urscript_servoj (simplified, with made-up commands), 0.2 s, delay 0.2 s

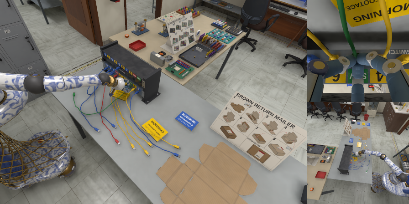R joints 57 87 63 48 -52 30 -83, 741 -363 89, 70 0 -72, 36 86 35, 1, tips 0 -12 146, 11 1 146, -3 2 144. Torso joints 588. Base. Camera 201 -1025 944, 51 39 -77, 68 -73 8
servoj([0.9867, 1.5166, 1.1032, 0.8423, -0.9138, 0.5280, -1.4524])
rq_move(253)
set_thumb([0.000, -0.012, 0.146])
set_index([0.011, 0.001, 0.146])
set_middle([-0.003, 0.002, 0.144])
set_torso([0.588])
set_base([0.000, 0.000, 0.0000])

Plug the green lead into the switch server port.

servoj([0.9740, 1.5267, 1.1105, 0.8120, -0.9016, 0.5442, -1.4705])
rq_move(255)
set_thumb([0.000, -0.005, 0.143])
set_index([0.000, 0.000, 0.142])
set_middle([0.001, 0.000, 0.142])
set_base([0.001, 0.000, 0.0031])
